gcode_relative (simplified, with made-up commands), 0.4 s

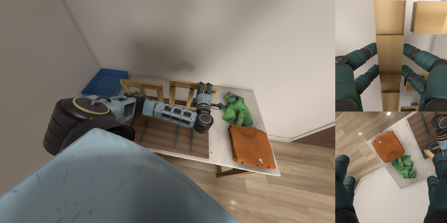R 412 -158 615, 0 0 -100, 0 100 0, 112, tips 19 -66 131, 19 66 131, -19 66 131, -19 -66 131. L 553 184 242, 87 49 -7, -6 -4 -100, 27, tips 18 20 130, 19 -23 131, -19 -23 131, -19 21 130. Base. Head 41 56. Camera 107 46 660, 42 36 -83, 65 -76 0

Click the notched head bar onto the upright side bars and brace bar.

T2 G91 G1 X1.5 Y0.4 Z-6.1 A1.4 B-1.7 C1.2 S12.0
T2 M100 (index) 0.0 0.6 -1.5
